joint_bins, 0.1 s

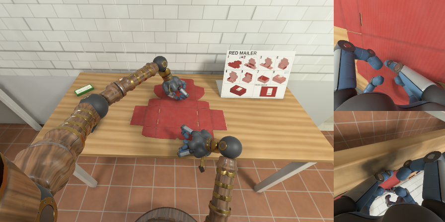R joints 49 -15 -53 133 21 -96 -46, 527 -16 11, 41 55 -73, 44 59 68, 11, tips 0 3 177, 35 0 132, 0 34 132, -34 0 132. L joints 24 64 -72 63 80 -78 -2, 838 53 16, 2 -44 -90, -84 49 -25, 8, tips 0 -7 175, 34 0 132, 0 -34 132, -34 0 133. Torso joints 266. Base. Camera 110 14 728, 65 11 -76, 17 -99 0

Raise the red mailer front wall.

129 128 129 128 131 130 127 20 128 127 128 128 128 128 128 128 128 128 128 128 128 128 128 128 128 128 128 40 128 129 128 128 128 128 128 128 128 128 128 128 128 128 128 128
